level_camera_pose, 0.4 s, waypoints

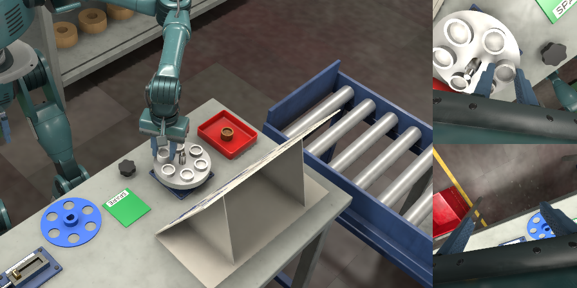R -450 980 865, 0 100 0, 83 0 56, 110. L -51 1082 966, 0 100 0, -97 0 24, 33. Base. Camera 1151, 5 73 68, 100 -7 0
R387745466500600500583500556110 L487771491500600500403500524033 B500500500

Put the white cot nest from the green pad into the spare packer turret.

L487773491499600500403499524021
